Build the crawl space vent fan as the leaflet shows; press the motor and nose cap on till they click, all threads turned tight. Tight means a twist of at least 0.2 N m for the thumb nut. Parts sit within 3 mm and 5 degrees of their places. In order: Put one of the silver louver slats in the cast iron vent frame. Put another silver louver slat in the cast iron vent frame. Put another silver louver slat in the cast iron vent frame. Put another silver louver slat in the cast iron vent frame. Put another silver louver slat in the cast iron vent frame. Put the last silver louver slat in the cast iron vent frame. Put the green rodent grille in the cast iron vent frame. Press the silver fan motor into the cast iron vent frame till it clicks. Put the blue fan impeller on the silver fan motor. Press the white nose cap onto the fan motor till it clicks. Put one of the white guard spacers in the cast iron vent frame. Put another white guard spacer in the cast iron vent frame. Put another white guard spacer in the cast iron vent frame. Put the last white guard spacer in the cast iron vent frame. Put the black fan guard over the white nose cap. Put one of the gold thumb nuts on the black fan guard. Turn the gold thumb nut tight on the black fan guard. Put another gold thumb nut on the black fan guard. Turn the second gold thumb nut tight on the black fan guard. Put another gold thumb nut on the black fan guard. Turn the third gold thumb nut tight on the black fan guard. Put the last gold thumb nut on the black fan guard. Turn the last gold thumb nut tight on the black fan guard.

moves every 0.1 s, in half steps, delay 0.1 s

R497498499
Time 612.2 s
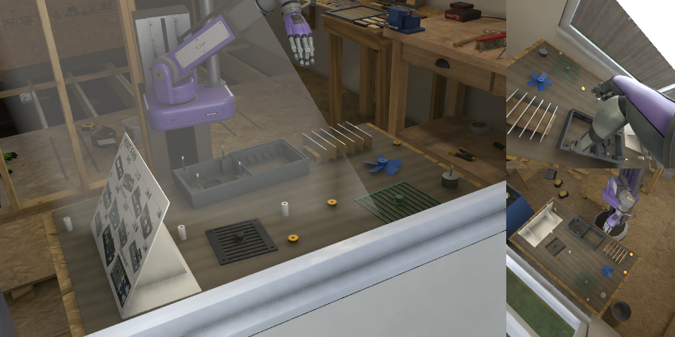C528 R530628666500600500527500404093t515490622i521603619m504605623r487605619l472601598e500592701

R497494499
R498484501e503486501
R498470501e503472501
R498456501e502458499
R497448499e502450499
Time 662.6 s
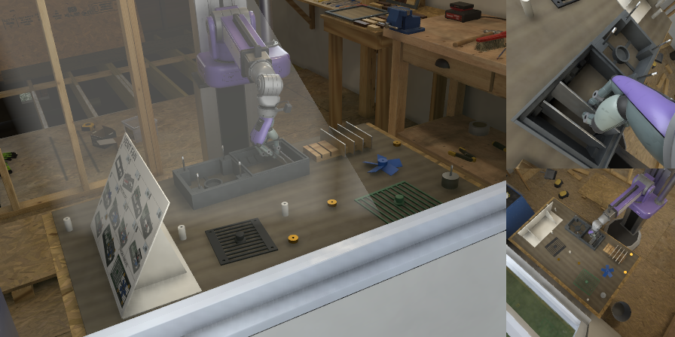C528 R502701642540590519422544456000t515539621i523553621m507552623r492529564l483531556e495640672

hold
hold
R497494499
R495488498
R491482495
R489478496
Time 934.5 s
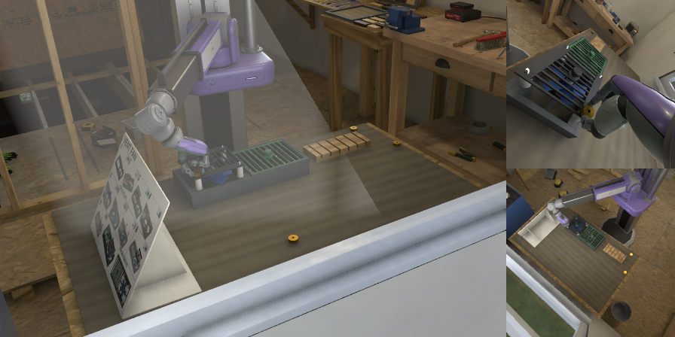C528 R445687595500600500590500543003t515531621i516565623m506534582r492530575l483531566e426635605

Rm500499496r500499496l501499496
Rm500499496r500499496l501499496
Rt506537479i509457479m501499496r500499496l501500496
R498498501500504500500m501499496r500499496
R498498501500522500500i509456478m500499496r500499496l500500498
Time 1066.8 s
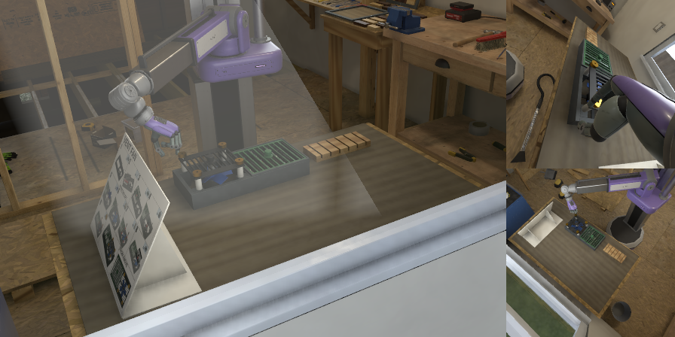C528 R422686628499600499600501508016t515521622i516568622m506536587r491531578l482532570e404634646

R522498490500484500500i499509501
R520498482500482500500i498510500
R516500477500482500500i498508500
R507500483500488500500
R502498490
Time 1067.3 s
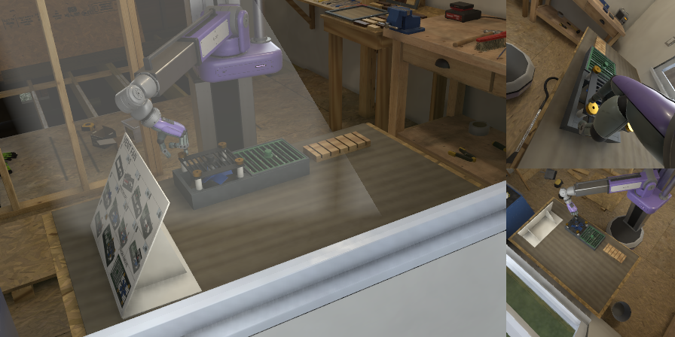C528 R427686626500600500597501525021t515521622i515578623m506536587r491531578l482532570e409634639

Ri499498499
R498498501500500500500i500496499
Ri500495499
Ri500494499
R501498497i501493500
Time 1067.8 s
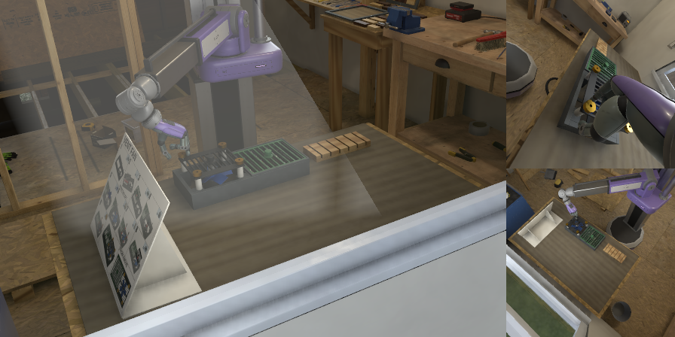C528 R427686624499600500596501527022t515521622i514580622m506536587r491531578l482532570e410634637

R502498490i501492500
R499498485i501492500
R493498481i500491500
R485498483i500491500
R476498487i501490500
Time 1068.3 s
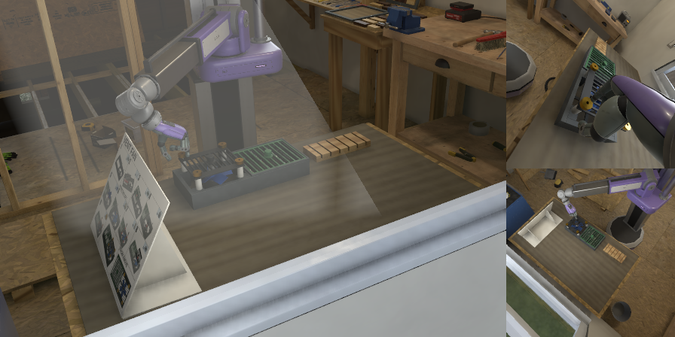C528 R427686621499600500596501527021t515521622i515578622m506536587r491531578l482532570e410634634

R474498497i501490500
R475498508i502490500
R477498518i502492500
R482498522i501497500
R491498522i500503500
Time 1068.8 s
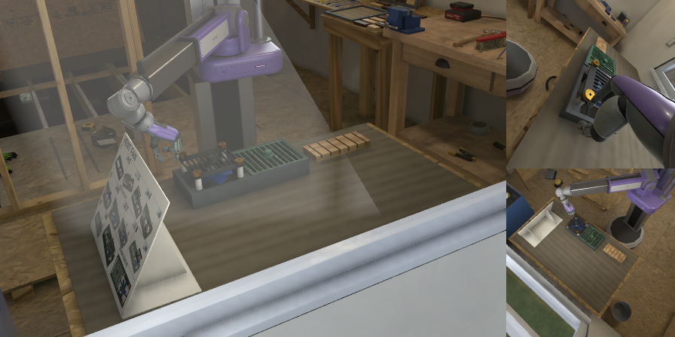C528 R421686620500600500596501527016t515521622i516567623m506536587r491531578l482532570e404634633

R498498523i499506500
R502498523i499507500
R509498522
R515498517
R520498510i500505500
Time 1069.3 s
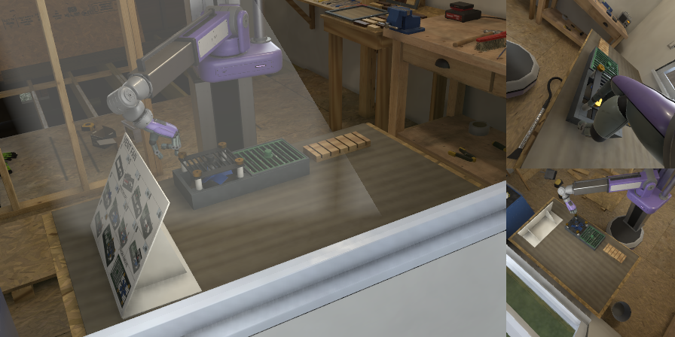C528 R421686626499600500596501527017t515521622i515570623m506536587r491531578l482532570e404634639

R523500502
R522500494i499505500
R519498489
R514498482i498506500
R509500478i498502500
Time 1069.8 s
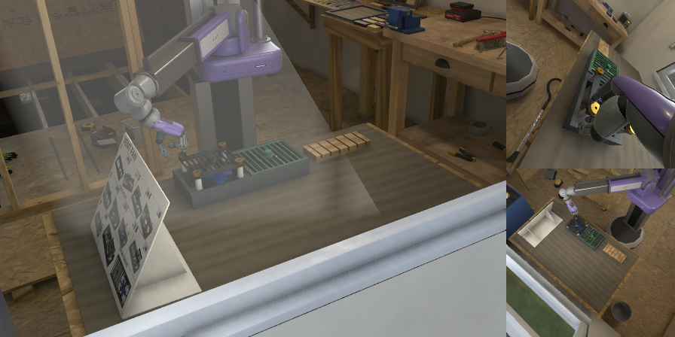C528 R426686627499600500596501527020t515521622i516575623m506536587r491531578l482532570e409634639

R505500478i498499500
R499500480i498496500
R493498481i499495500
R488498484i500494500
R479498488i501493500
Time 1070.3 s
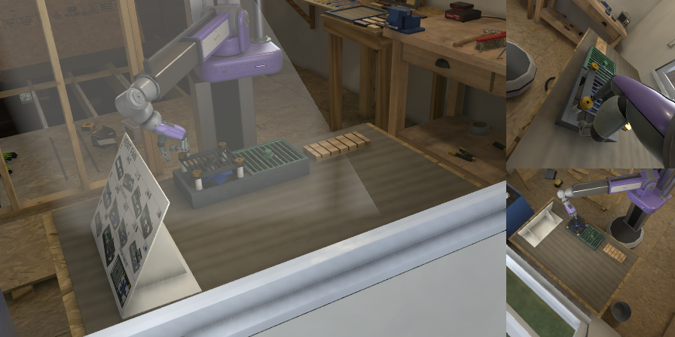C528 R427686621499600500596501527022t515521622i514580623m506536587r491531578l482532570e409634634

R474498497i501492500
R475498508i501492500
R479498517i501492500
R484498526i501494500
R488498530
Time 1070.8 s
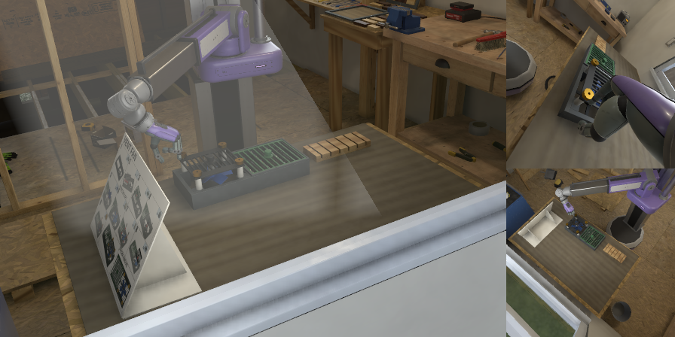C528 R422686619500600500597500526018t515521622i514572623m506536587r491531578l482532570e405634633

R495498527i501501500
R504500522i500503500
R510500522i500504500
R516498519
R521498512i500505500
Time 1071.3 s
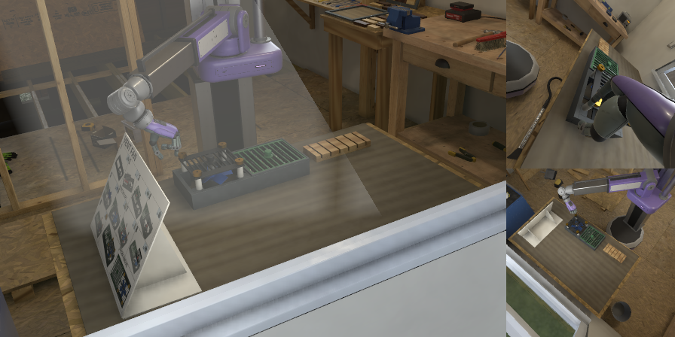C528 R421686626499600500596501527017t515521622i515570623m506536587r491531578l482532570e404634639

R523498502i499506500
R522498494
R518498487i498508500
R512500483i498506500
R508500485
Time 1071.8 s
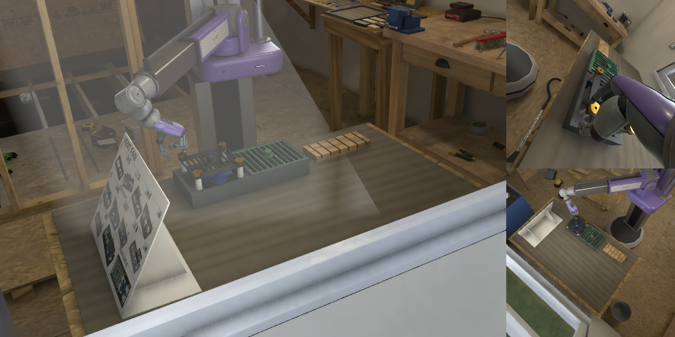C528 R426686627499600500596501527020t515521622i516575623m506536587r491531578l482532570e409634639

Ri498499500
Ri499496500
R497498499i500495500
Ri500493500
Ri501492500
Ri501491500
R498498501i501490500
Ri501489500
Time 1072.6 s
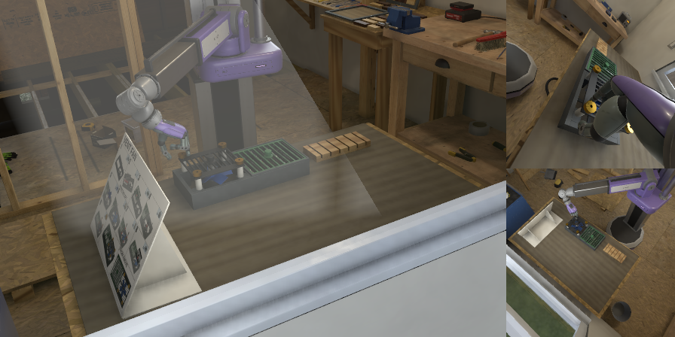C528 R427686624500600500596500527022t515521622i514579623m506536587r491531578l482532570e410634637

Ri501488500
Ri501488500
Ri501487499
Ri501487499
Ri501486499
hold
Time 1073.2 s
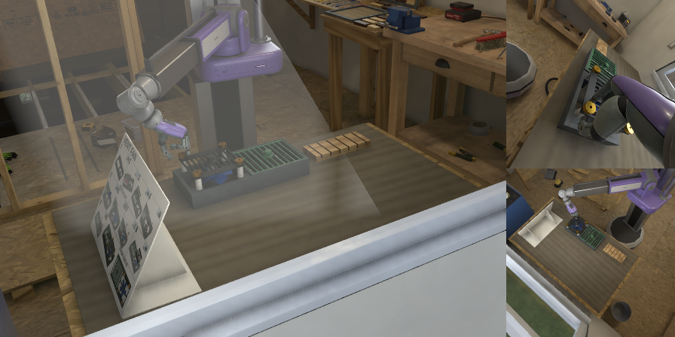C528 R428686625500600500596500527021t515521622i514577623m506536587r491531578l482532570e410634637

R495498498i502486499
R496498491i502485499
R497498484
R492498479i501484498
R483498479i501484498
R475498485
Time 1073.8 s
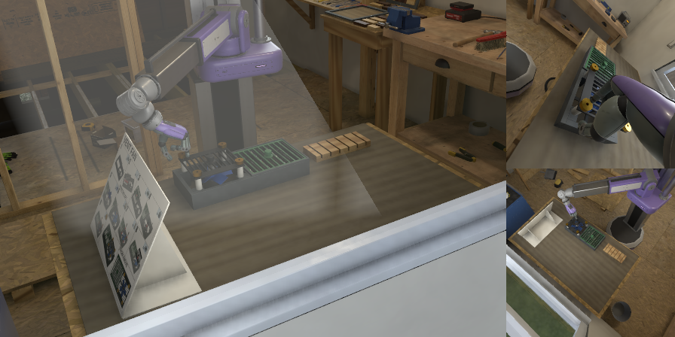C528 R428686622500600500596500527020t515521622i515575623m506536587r491531578l482532570e410634634

R471498496
R474498506
R478498510i500505501
R484498517i499511501
R488498521i499512501
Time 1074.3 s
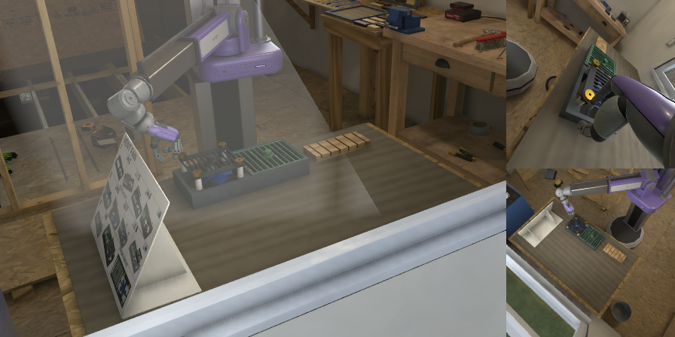C528 R422686620500600500596501527013t515521622i516562622m506536587r491531578l482532570e405634633

R493498523
R501498524
R509500522502500499500i500503500
R514500520i500505501
R520498515
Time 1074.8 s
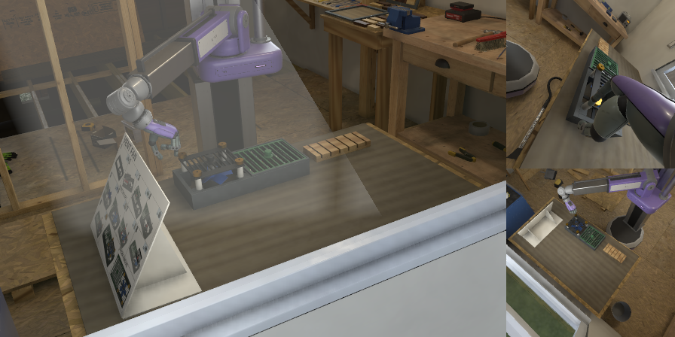C528 R420686626500600500596500527017t515521622i515569622m506536587r491531578l482532570e404634638

R523498507i500508501
R523498498i499505500
R520498490
R515500484
R509500482i498502499
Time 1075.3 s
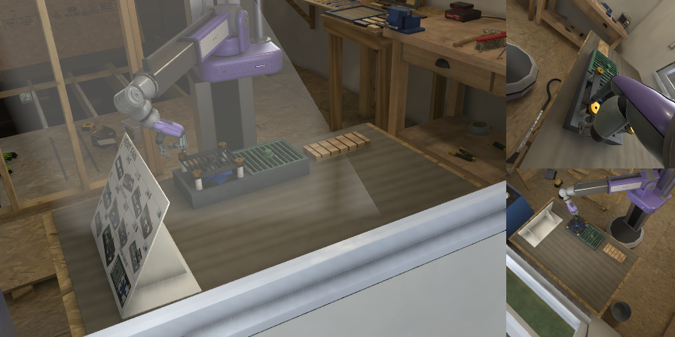C528 R426686627500600501596500527020t515521622i516576623m506536587r491531578l482532570e408634639

R506498480i498499499
R503498479i499496499
R497498479i499494500
R489500481i500494500
R482500486i500493500
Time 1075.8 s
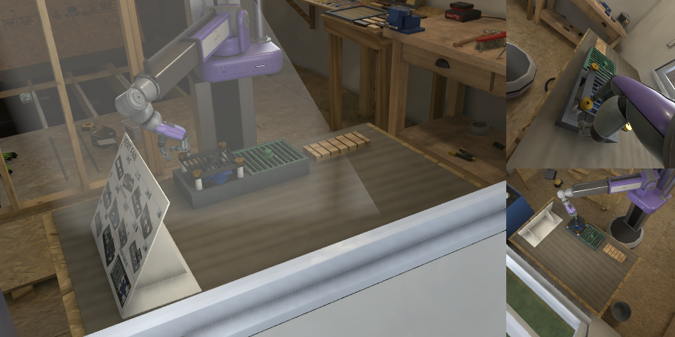C528 R427686621500600501596500527022t515521622i514579622m506536587r491531578l482532570e409635634

R477498493i501492500
R476498505i501493500
R477498513i501492500
R481498520
R484498527i501496500
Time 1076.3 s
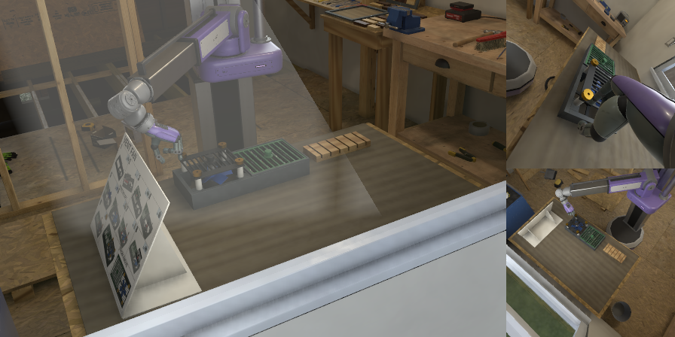C528 R422686619500600500597500526019t515521622i514573623m506536587r491531578l482532570e405635632

R493498528
R501498524i500503500
R509498522i500504500
R514498520i500504500
R519498513i500504500
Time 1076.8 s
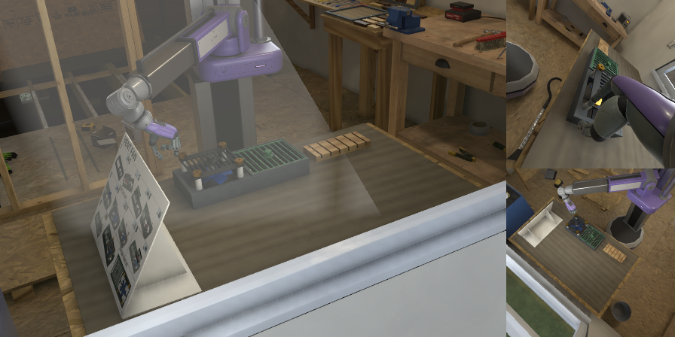C528 R421686626500600500596500527017t515521622i515570623m506536587r491531578l482532570e404635638

R522500505i500505500
R523500498i499507501
R520500490i498509501
R515500484
R510498484i498505500
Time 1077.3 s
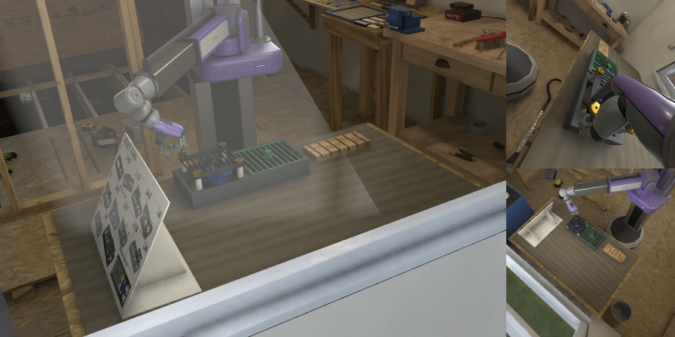C528 R426687627500600500596500527019t515521622i516573623m506536587r491531578l482532570e408635639

R506498490
hold
Ri499497499
Ri500496499
Ri500494499
